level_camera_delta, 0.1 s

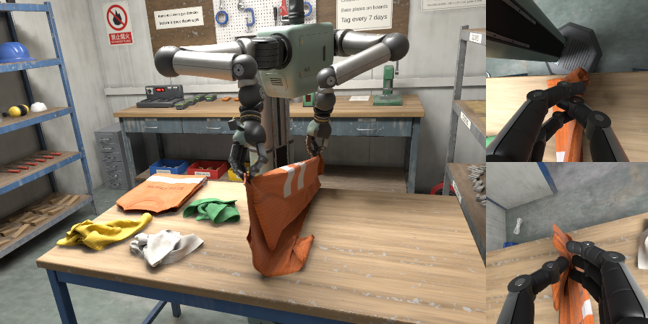R -13 369 945, -10 82 -57, -88 18 43, 2, tips 0 -7 141, 23 8 145, 0 13 146, -23 8 145. L 255 486 1437, -11 95 28, 87 23 -44, 0, tips 0 -7 141, 23 14 138, 0 -19 152, -23 8 142. Base. Camera 1449, -3 33 94, 100 8 0

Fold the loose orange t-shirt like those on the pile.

R506507494502499500498t500522486i500487494m500481492r500487494 L504504496499499499500t500480484i500500500m500538483r500507496 B500500500
